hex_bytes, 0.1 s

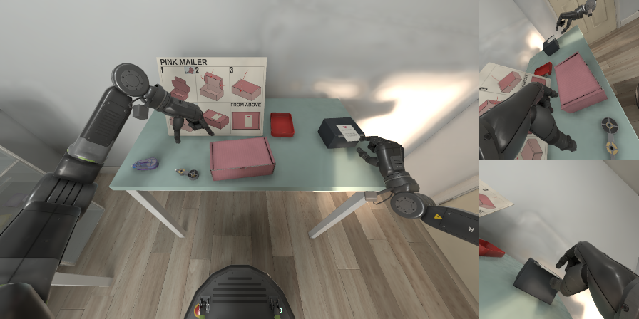R 428 403 394, -7 45 89, -4 -89 45, 12, tips 15 28 125, 15 65 125, 6 43 75, -10 40 66, -21 39 60. L -147 364 398, 4 100 0, -96 4 -29, 69, tips 15 12 123, 16 -101 125, 7 -43 74, -10 -41 66, -21 -39 60. Base. Head 0 42. Camera 1268, 0 77 63, 100 0 0

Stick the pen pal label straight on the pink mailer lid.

8008008007F58007FAE11800800800800800800800800800800800800800800800800800800800800800466800800800800800800800800800800800800800800800800800800800800
